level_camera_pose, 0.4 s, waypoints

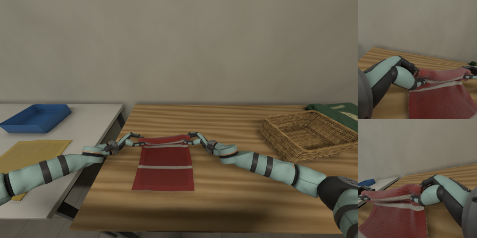R 33 461 387, -91 41 6, 1 -12 99, 4, tips 15 37 104, 17 58 104, 2 49 108. L -175 462 385, 90 42 7, 2 12 -99, 4, tips 14 -30 104, 18 -47 105, 2 -47 105. Base. Head 0 30. Camera 544, 0 64 77, 100 0 0
R508615347409541506501488599004t500500500i500500500m500500500 L456615346590542507502512401004t500500500i500500500m500500500 B500500500 E500500

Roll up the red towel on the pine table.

R511605344408538512501474596000t502531481i500486496m502480490 L459605344591539513502527404000t504467481i498523488m501511494 E500501
